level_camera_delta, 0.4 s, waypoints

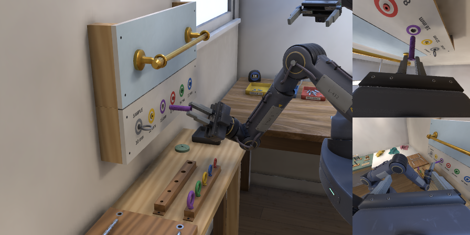R 405 180 1260, -60 35 -72, -76 2 64, 110. L 37 409 1118, -81 -53 -26, -25 71 -66, 19. Camera 638, -1 36 93, 100 3 0

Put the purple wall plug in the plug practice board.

R500500500500500500500 L477500508501500501481
